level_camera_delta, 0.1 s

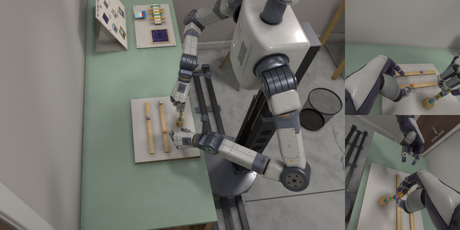R 87 1201 851, -1 100 1, -30 1 -95, 15, tips 15 32 124, 24 62 125, 6 62 126, -10 41 62, -21 39 57. L 63 1196 711, -17 67 72, 97 0 23, 20, tips 15 -22 124, 15 -71 126, 6 -43 74, -10 -41 66, -21 -39 59. Base. Camera 1388, 3 83 55, 100 -3 0

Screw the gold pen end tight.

R499499500499446499501t500500500i500500500m500500500r500500502l500500502 L500500500500500500501t500500500i500500500m500500500r500500500l500500500
